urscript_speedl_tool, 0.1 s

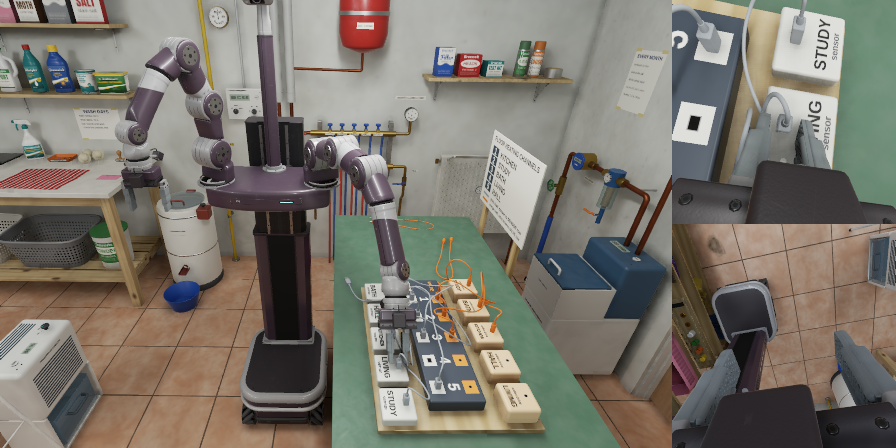R -559 506 1019, 0 100 0, -100 0 1, 94. L 168 762 674, 2 79 -62, -100 1 -2, 27. Base. Camera 823, 1 48 88, 100 -1 0

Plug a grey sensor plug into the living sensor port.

speedl(in_tool([0.000, 0.000, 0.000, 0.00, 0.00, 0.00]), a=5) # right
rq_move(0) # right
speedl(in_tool([0.000, 0.000, 0.000, 0.00, 0.00, 0.00]), a=5) # left
rq_move(182) # left
set_base([0.000, 0.000, 0.00])
